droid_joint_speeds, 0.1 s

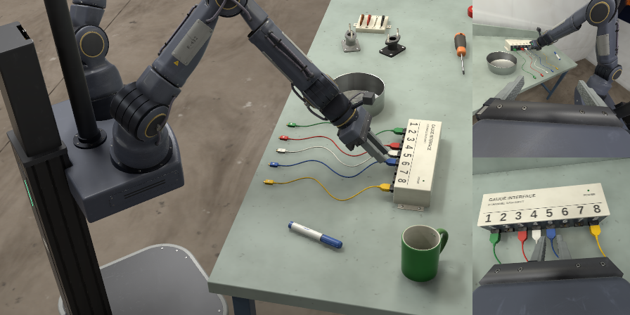R joints -16 54 -61 97 89 7 123, 560 -484 48, 46 -47 -75, -71 -71 1, 22. L joints 8 27 3 92 49 82 79, 460 85 276, -11 -94 -31, -96 2 28, 110. Torso joints 529. Camera -383 -1727 1242, 32 73 -60, 88 -47 -9

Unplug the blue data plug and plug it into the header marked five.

[-0.76, -0.04, -0.78, 0.37, -0.70, 0.37, 0.84, 0.80, 0.00, 0.00, 0.00, 0.00, 0.00, 0.00, 0.00, 0.00, 0.000]
